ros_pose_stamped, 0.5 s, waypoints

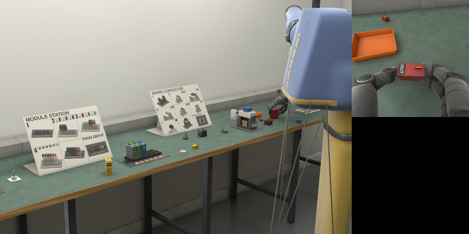R 83 -849 55, 30 -59 -75, -89 -45 -1, 51, tips 0 -36 176, 15 37 178, -15 37 178. Base. Camera 617 2420 853, 5 -97 -25, -100 -5 1
pose: {position: {x: 0.0835, y: -0.8486, z: 0.0547}, orientation: {x: 0.797, y: -0.491, z: 0.302, w: 0.182}}
gripper: {position: 0.0509}
thumb: {thumb_x: 0.0000, thumb_y: -0.0362, thumb_z: 0.1757}
index: {index_x: 0.0152, index_y: 0.0372, index_z: 0.1777}
middle: {middle_x: -0.0152, middle_y: 0.0372, middle_z: 0.1780}
base: {forward: 0.0000, left: 0.0000, turn_left: 0.000}

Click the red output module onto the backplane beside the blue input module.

pose: {position: {x: 0.0829, y: -0.8491, z: 0.0969}, orientation: {x: 0.797, y: -0.491, z: 0.302, w: 0.182}}
gripper: {position: 0.0359}
thumb: {thumb_x: 0.0000, thumb_y: 0.0076, thumb_z: 0.1563}
index: {index_x: 0.0152, index_y: 0.0018, index_z: 0.1663}
middle: {middle_x: -0.0152, middle_y: 0.0002, middle_z: 0.1650}
